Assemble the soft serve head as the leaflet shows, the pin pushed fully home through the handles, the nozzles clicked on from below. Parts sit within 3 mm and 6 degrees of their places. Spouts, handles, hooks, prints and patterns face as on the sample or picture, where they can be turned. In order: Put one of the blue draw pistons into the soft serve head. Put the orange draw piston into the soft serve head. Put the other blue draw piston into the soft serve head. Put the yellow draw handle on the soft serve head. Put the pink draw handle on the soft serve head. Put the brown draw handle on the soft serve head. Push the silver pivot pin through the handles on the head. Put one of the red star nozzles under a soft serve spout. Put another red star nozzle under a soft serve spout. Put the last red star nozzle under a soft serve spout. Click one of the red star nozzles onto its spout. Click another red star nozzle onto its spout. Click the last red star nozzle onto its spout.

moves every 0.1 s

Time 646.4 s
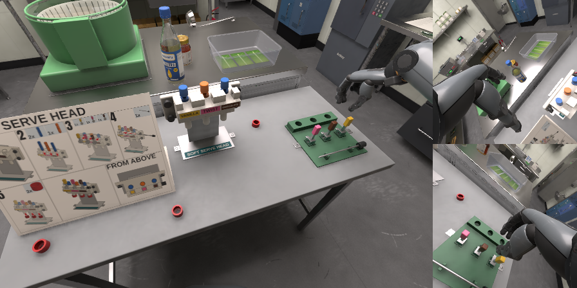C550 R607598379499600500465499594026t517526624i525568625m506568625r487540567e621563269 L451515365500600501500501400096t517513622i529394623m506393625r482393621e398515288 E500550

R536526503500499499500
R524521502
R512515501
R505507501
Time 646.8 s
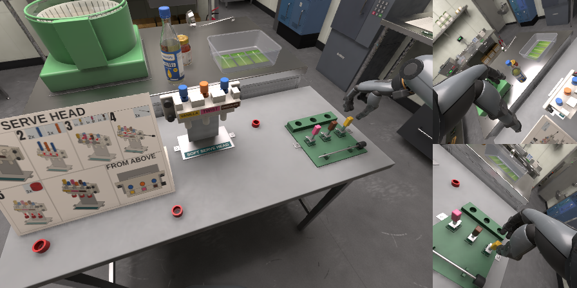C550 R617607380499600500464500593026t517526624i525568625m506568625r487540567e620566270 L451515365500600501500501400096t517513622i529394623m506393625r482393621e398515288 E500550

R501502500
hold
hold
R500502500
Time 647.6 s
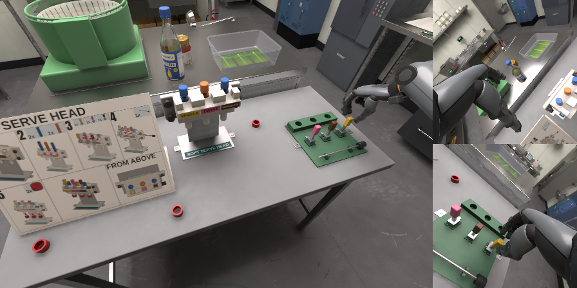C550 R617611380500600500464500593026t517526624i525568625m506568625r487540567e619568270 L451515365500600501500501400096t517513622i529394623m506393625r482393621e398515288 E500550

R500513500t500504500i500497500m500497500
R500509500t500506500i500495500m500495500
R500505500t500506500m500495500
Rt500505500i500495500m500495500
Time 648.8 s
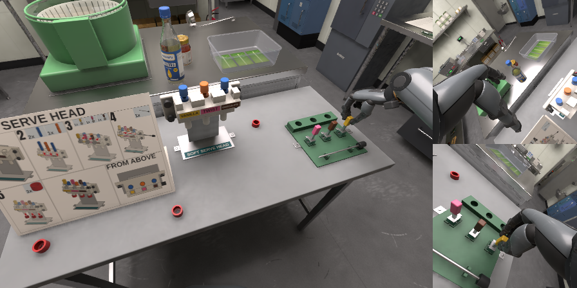C550 R617614380500600500465500594009t517534623i525561625m506560625r487540563e619569270 L451515365500600501500501400096t517513622i529394623m506393625r482393621e398515288 E500550

R498475498r500500497e505486499
R496463497
R488456493m500492497r500500497
R478456490
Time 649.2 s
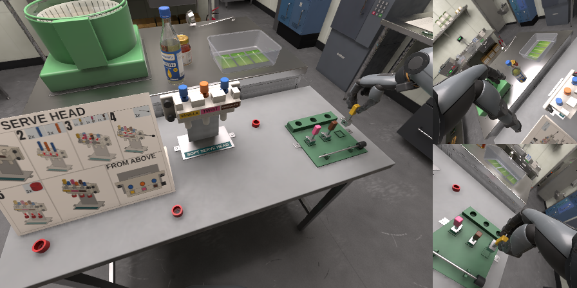C550 R613598378500600500465500594009t517534623i525561624m506560625r487540560e621563268 L451515365500600501500501400096t517513622i529394623m506393625r482393621e398515288 E500550

R470459488
R464464486499499500500r500501498
R460470485
R457474485
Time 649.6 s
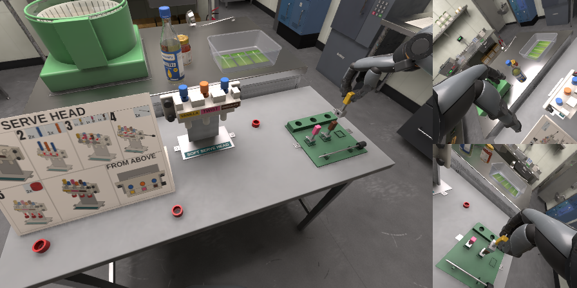C550 R597583372500600500464500593009t517534623i525561624m506560625r487541558e623557265 L451515365500600501500501400096t517513622i529394623m506393625r482393621e398515288 E500550

R455477485r500501499
R454479484
R453481484
R452483484
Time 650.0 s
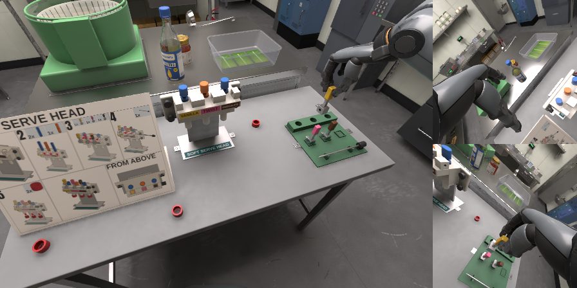C550 R576574366500600500464500593009t517534623i525561624m506560625r487542557e623554266 L451515365500600501500501400096t517513622i529394623m506393625r482393621e398515288 E500550

R452484485
R452485485
R451487484
R451488484
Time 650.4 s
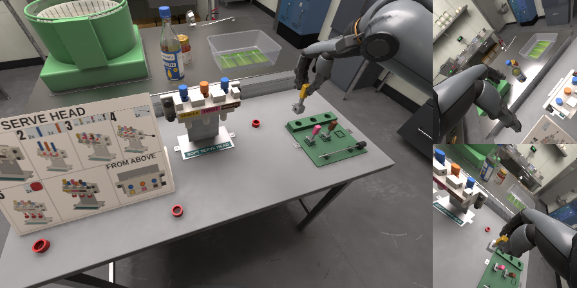C550 R555568359500600500464500593009t517534623i525561624m506560625r487542557e621554273 L451515365500600501500501400096t517513622i529394623m506393625r482393621e398515288 E500550

R451488485
R450489485
R450490485
R451491485e477495530
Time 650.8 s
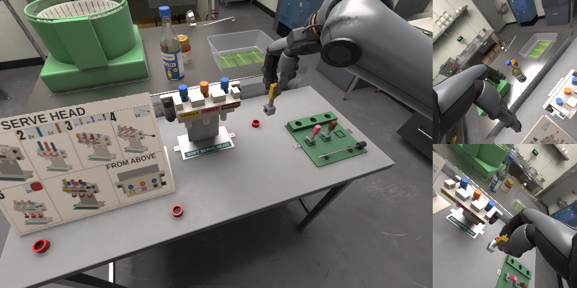C550 R533564353500600500464500593009t517534623i525561624m506560625r487542557e613555285 L451515365500600501500501400096t517513622i529394623m506393625r482393621e398515288 E500550

R451491484
R450492484500499500500
R450493485
R450493486
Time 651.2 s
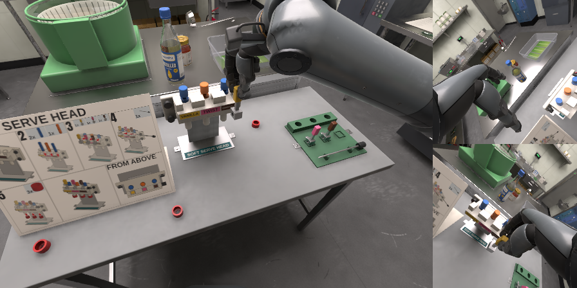C550 R511561346500600500464500593009t517534623i525561624m506560625r487542557e601553299 L451516365500600501500501400096t517513622i529394623m506393625r482393621e398515288 E500550

R450493486
R451494486
R457496491
R465498498
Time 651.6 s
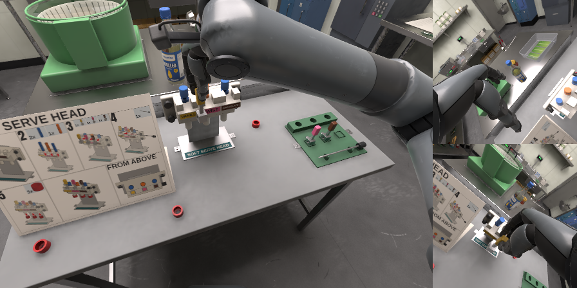C550 R490559342500600499463501593009t517534623i525561624m506560625r487542557e584549309 L451516365500600501500501400096t517513622i529394623m506393625r482393621e398515288 E500550

R477500507
R488501513
R494501512
R497500508501500500500
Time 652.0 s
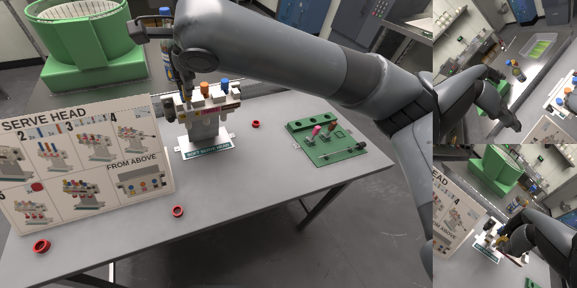C550 R485559346500600499463501593009t517534623i525561624m506560625r487542557e577548312 L451516365500600501500501400096t517513622i529394623m506393625r482393621e397515288 E500550

R499500504
hold
hold
hold
R500500501502503501500
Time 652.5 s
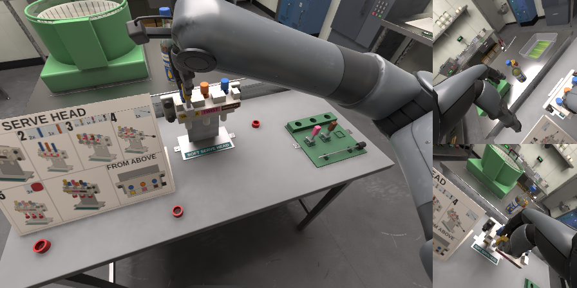C550 R485559347500600500464500593009t517534623i525561624m506560625r487542557e577548312 L451516365500600501500501400096t517513622i529394623m506393625r482393621e398515288 E500550

R500500502503506502500
R499500503503505501500
R499500504
R498500506
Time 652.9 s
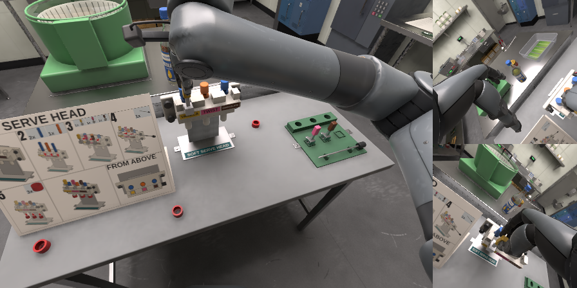C550 R484560349499600504470496595009t517534623i525561624m506560625r487542557e576548312 L451516365500600501500501400096t517513622i529394623m506393625r482393621e398515288 E500550

R498501506
R498501507
R498500508
R497500507
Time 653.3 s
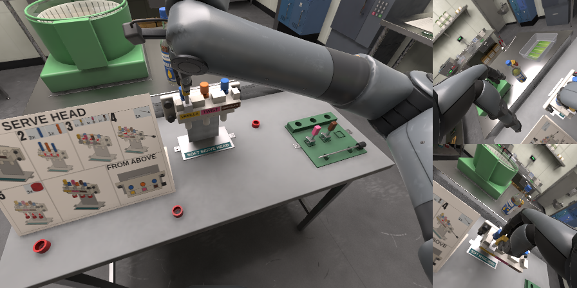C550 R483560352499600503469496595009t517534623i525561624m506560625r487542557e575548312 L451516365500600501500501400096t517513622i529394623m506393625r482393621e398515288 E500550

R498500507
R499500505
R499500503
hold
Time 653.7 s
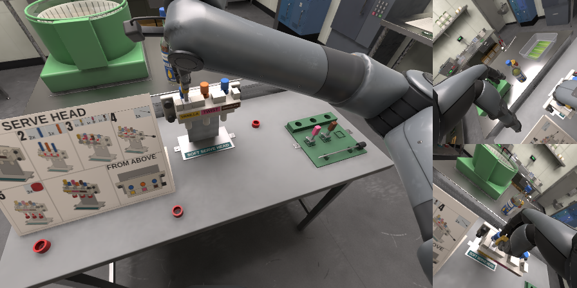C550 R483560354499600503469496595009t517534623i525561624m506560625r487542557e574548313 L451516365500600501500501400096t517513622i529394623m506393625r482393621e398515288 E500550

hold
R500499500
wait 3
R500500500t501508498i500496499m500495498
Rt501500500i500499500m500499500
Rt500499500i500501500m500501500
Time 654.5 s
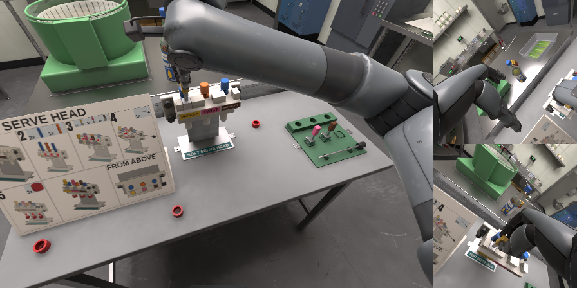C550 R483560355499600504469496595011t517533624i525561625m506560625r487542557e574548313 L451516365500600501500501400096t517513622i529394623m506393625r482393621e398515288 E500550

Rt500499500i500502500m500502500
Rt500499500i500503500m500503500
Rt500498500i500503500m500503500
Rt500493500i501506500m500507500r500499504
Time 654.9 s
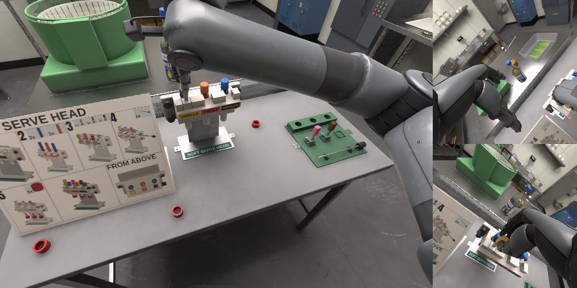C550 R483560355499600504469496595015t517532624i525564625m506563625r487542557e574548313 L451516365500600501500501400096t517513622i529394623m506393625r482393621e398515288 E500550

Rt500494500i500504500m500505500r500498506
Rr500498507
Rr500499505
Rr500500504
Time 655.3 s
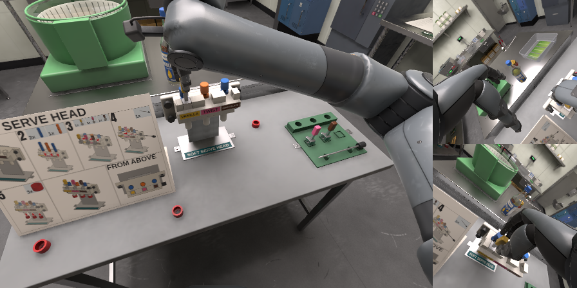C550 R483560354499600504469496595025t517526624i525568625m506568625r487540564e574548313 L451516365500600501500501400096t517513622i529394623m506393625r482393621e398515288 E500550

hold
hold
hold
R500496499e501495500
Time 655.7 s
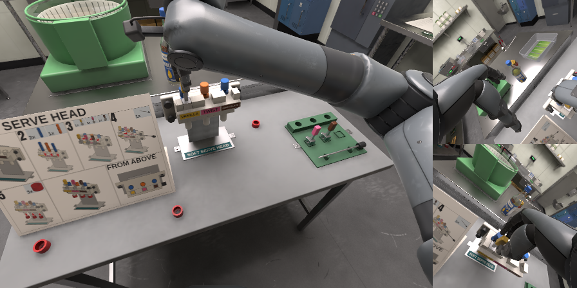C550 R483560354499600504469496595026t517526624i525568625m506568625r487540566e574548313 L451515365500600501500501400096t517513622i529394623m506393625r482393621e398515288 E500550

R501490500
R505483501
R512480503
R528491506
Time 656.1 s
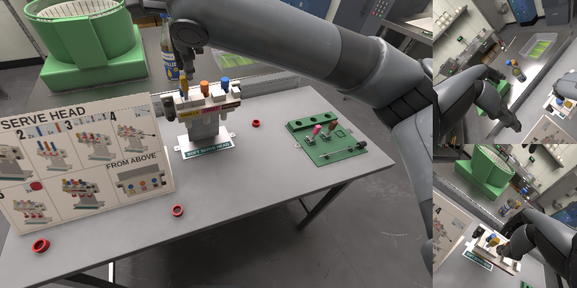C550 R486552355499600504469496595026t517526624i525568625m506568625r487540566e575544312 L451515365500600501500501400096t517513622i529394623m506393625r482393621e398515288 E500550

R543505509499499500500
R549514510
R549517510499499500500
R548519509e538513477
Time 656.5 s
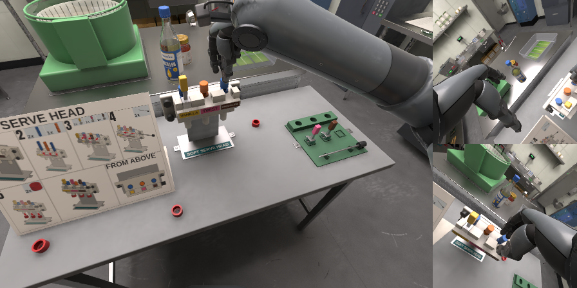C550 R507559359499600503468497595026t517526624i525568625m506568625r487540566e591549305 L451515365500600501500501400096t517513622i529394623m506393625r482393621e398515288 E500550

R546520508e536509475
R545522508
R546523508499499500500
R546523508
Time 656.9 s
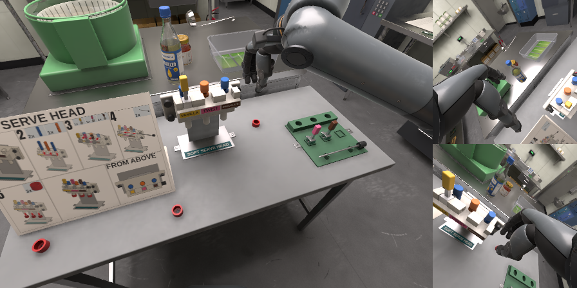C550 R528568363499600502467498594026t517526624i525568625m506568625r487540566e606554294 L451515365500600501500501400096t517513622i529394623m506393625r482393621e398515288 E500550

R545523508
R544524507
R545524507499499500500
R544525507
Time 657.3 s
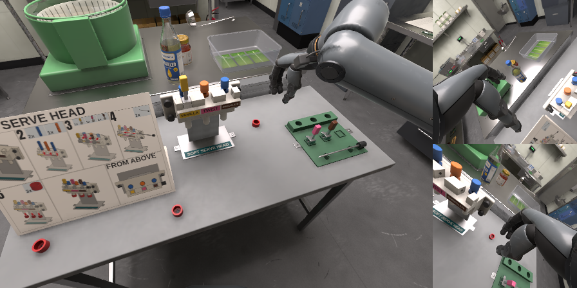C550 R548579366499600501466498594026t517526624i525568625m506568625r487540566e616556281 L451515365500600501500501400096t517513622i529394623m506393625r482393621e398515288 E500550

R544526507
R544527507e512496477
R543527506
R543528505500499499500
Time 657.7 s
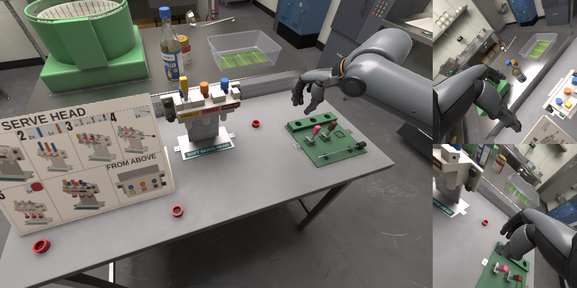C550 R567592369499600501466499594026t517526624i525568625m506568625r487540566e622556270 L451515365500600501500501400096t517513622i529394623m506393625r482393621e398515288 E500550

R541529505
R538530504
R534529502499500500500
R524522501
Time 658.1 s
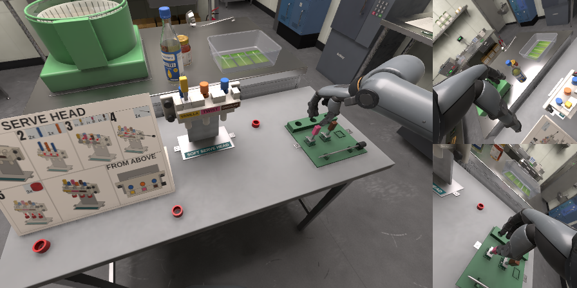C550 R583604370500600500465500594026t517526624i525568625m506568625r487540566e624557264 L451515365500600501500501400096t517513622i529394623m506393625r482393621e397515288 E500550

R514514500500499500500
R505507499
hold
hold
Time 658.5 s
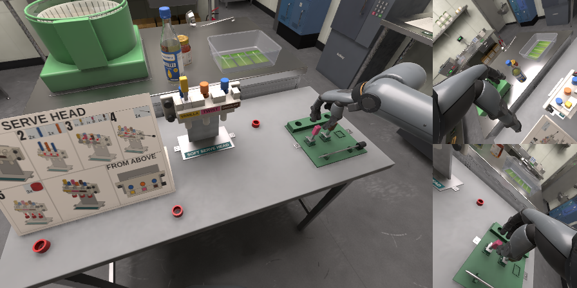C550 R585607370500600500464500593026t517526624i525568625m506568625r487540566e624558263 L451515365500600501500501400096t517513622i529394623m506393625r482393621e398515288 E500550

R500500500
hold
R500502500
R500504501
R500508501
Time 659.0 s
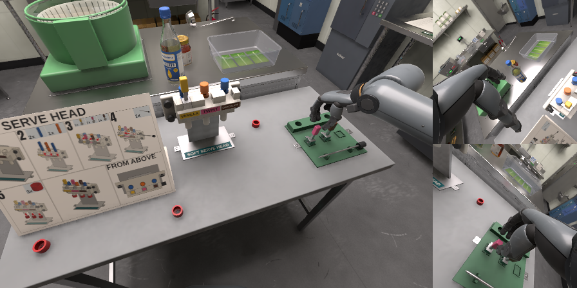C550 R585608370500600500464500593026t517526624i525568625m506568625r487540566e624558263 L451515365500600501500501400096t517513622i529394623m506393625r482393621e398515288 E500550

R500511501
R501513501
R501512500t500503500i500497500m500496500
R500508500t500505500i500495500m500494500
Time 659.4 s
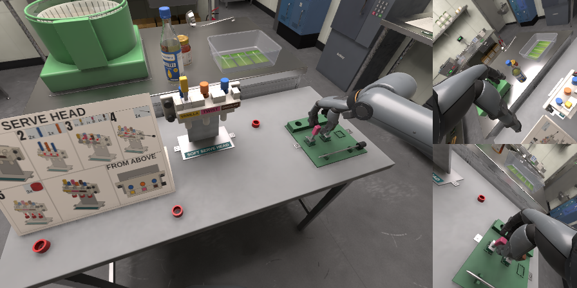C550 R586614370500600500464500593023t517527624i525567625m506566625r487540566e624561263 L451515365500600501500501400096t517513622i529394623m506393625r482393621e398515288 E500550

R499504500t500505500i499495500m500494500
Rt500505500i499495500m500494499
Rt500505500i499495500m500494499
Rt500505500i499494500m500494500
